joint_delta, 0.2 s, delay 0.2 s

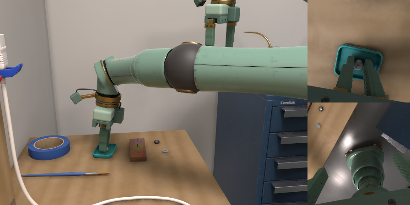R joints 134 11 -102 80 -93 111 -150, 486 -18 278, 0 0 -100, 0 -100 0, 110. L joints 100 15 -110 36 126 -86 77, 695 243 24, 12 6 -99, 52 -85 1, 17. Torso joints 267. Camera 105 782 387, 58 -76 -29, -79 -61 0

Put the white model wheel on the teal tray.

R500500500500500500500500 L495502501502495509498495
